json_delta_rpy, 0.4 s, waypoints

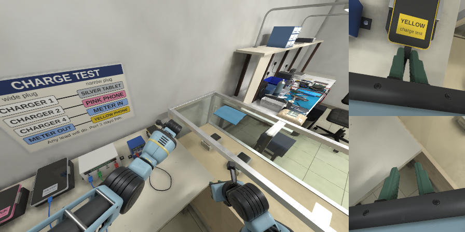R 352 -180 85, 58 9 -81, 15 -99 0, 29. L 624 71 60, 40 30 -86, 59 -81 0, 11. Base. Camera 105 0 633, 81 0 -59, 0 -100 0

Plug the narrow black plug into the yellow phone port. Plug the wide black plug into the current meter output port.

{"right": {"position": {"x": 1.1, "y": 0.4, "z": -0.4}, "rotation": {"roll": 0.0, "pitch": 0.1, "yaw": 0.0}}, "left": {"position": {"x": -2.3, "y": -1.1, "z": -0.1}, "rotation": {"roll": 0.4, "pitch": -0.9, "yaw": -0.1}, "grip": 0.00}, "base": {"forward": 0.2, "left": 0.1, "turn_left": 0.0}}
